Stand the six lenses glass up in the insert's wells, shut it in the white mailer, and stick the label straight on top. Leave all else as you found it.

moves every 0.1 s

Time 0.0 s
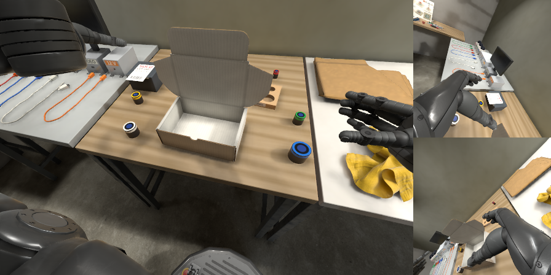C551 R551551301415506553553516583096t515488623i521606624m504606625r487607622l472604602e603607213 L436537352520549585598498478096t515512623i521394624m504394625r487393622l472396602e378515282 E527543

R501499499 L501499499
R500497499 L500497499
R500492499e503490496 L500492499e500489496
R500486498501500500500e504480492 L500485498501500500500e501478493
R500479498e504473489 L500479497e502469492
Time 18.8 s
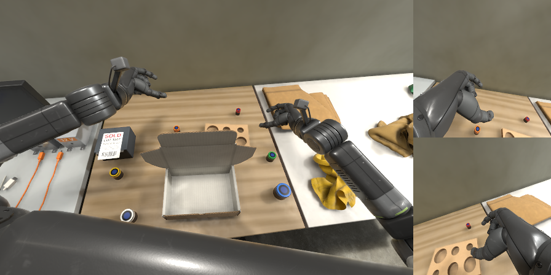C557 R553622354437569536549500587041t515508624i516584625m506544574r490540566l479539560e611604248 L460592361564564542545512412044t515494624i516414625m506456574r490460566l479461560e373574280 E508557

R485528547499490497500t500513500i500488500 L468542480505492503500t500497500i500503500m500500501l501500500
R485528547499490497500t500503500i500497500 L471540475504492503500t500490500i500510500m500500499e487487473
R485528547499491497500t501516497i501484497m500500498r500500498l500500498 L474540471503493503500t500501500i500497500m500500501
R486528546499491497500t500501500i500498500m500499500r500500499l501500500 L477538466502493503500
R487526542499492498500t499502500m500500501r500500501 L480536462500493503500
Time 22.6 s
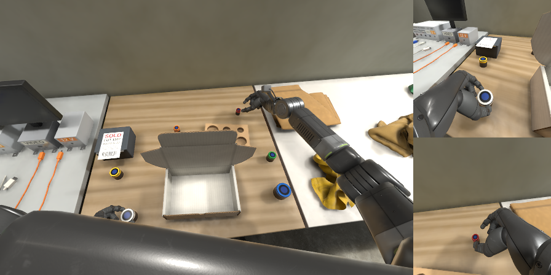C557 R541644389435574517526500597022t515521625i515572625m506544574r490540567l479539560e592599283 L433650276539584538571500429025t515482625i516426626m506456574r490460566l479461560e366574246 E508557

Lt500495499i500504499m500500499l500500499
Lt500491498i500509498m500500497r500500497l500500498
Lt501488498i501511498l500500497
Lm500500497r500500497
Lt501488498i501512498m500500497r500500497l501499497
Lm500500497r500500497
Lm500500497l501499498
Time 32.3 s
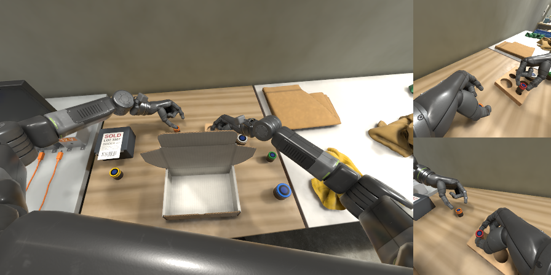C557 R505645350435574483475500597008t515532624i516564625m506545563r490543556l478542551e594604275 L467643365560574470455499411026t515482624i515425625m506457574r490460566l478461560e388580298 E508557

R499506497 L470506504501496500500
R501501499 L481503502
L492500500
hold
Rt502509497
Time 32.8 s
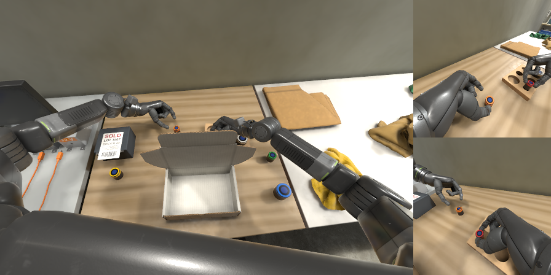C557 R505647349435574482474500597008t515532624i516564625m506545563r490543556l478542551e594604275 L460644366561574472458500409026t515482624i515425625m506457574r490460566l478461560e386581295 E508557

hold
hold
hold
R501499499 L502499499
hold
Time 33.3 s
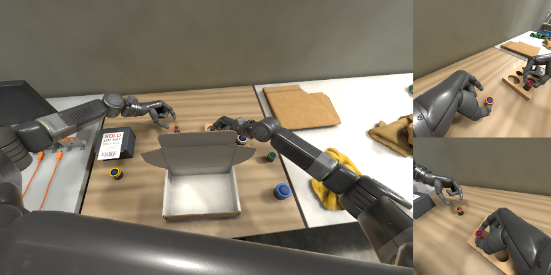C557 R505647349435574482474500597008t516532624i516564625m506545563r490543556l478542551e594604275 L460644366561574472458500409026t515482624i515425625m506457574r490460566l478461560e386581295 E508557

hold
hold
R502501498 L506507497t500495500i500505500
R502504498 L510515495
R502506499 L512518494t500499500i500502500
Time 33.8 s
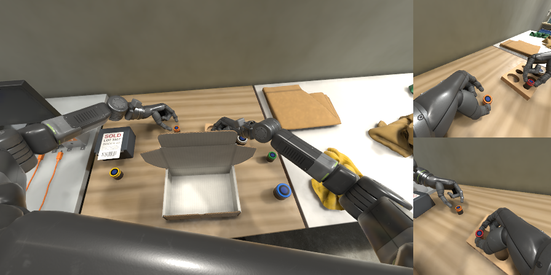C557 R505648349435574482474500597008t516532624i516563625m506545563r490543556l478542551e594605274 L463648365561574471458500409020t515478624i515429625m506457574r490460566l478461560e387583295 E508557

R501507499 L509515495t501495499i501505499m500500499r500500499l500500499
R501508499 L507510496t500498500i500502500m500499500r500499500l501500500
R500507499 L504506497t500496500i500504500r500500501e502501502
R501504499 Lt500497500i500503500m500500501r500500501
R501501499 Lt500496500i500504500
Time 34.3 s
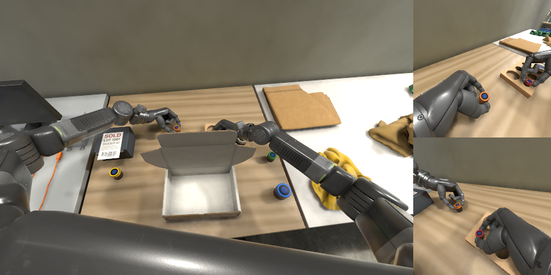C557 R505651349435574482474500597008t516532624i516564625m506545563r490543556l478542551e593606274 L465652364561574472458500409014t515474624i515433625m506456574r490460566l479461560e389585296 E508557

Lt500496500i500504500
Lt500501500i500501500
Lt500497499i500503499m500500499r500500499
Lt501493498i501507498m500500497r500500497l500500498
Lt501488497i501510497l500500497
Lm500500497r500500497
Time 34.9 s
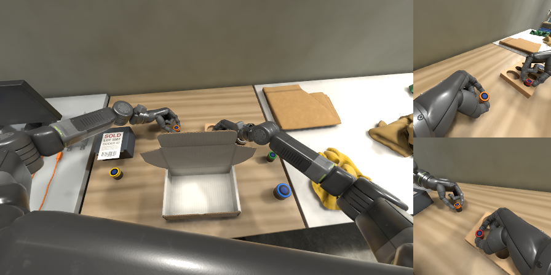C557 R505651349435574482474500597008t516532624i516564625m506545563r490543556l478542551e593606274 L465652364561574472458500409011t515472624i515435625m506457572r490460564l479461557e389585296 E508557

Li501510498m500500497r500500497l501500497
Lm500500497r500500497
Lm500500497r500500497l501499498
Lm500500497r500500497l500500498
Rt501507498i500493498 L501498499
Rt500502499i500498499 L501491499m500500497r500499497l500500498
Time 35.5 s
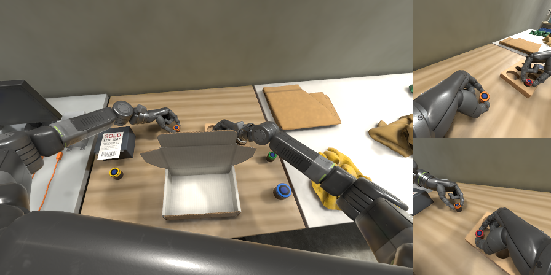C557 R505651349435574482474500597008t516532624i516564625m506545563r490543556l478542551e593606274 L465652364561574472458500409011t515472624i515435625m507456567r490460560l479460554e389585296 E508557

R501498499t500499500i500501500 L503483499
R501497499t500499500i501501500 L512481501m500500497l500499498
R501495499t500498500i500502500 L525484502
R502489500t500498500i500502500 L538487503i502510497m500499498r499499499l500499499
R504483500t500498500i500502500 L548489504
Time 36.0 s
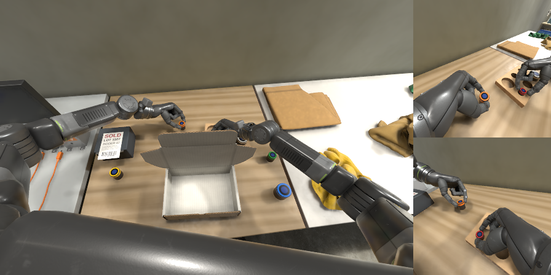C557 R506650349435574482474500597012t515529624i516566625m506545563r490543556l478542551e593605274 L474645365561574472458500409011t515472624i515435625m507456563r490459557l479459552e391582300 E508557

R512480498t500491500i500508500m500499504r500499502l500499501 L553491504e525493526
R521480496t500489500i500510500m500499506r500498506l501498505 L555492502500499500500m500499500r500498499l500499499e528491527
R534481494500500501500t500490500i499508500m500500506r500499505l500498504 L554493501e530491526
R543482492i499504500m500500506r500499503l501498504 L555494499e534491527
R550483491500500502500i499502500m500500505r500500502l500499504 L555496498500500500500e537488527
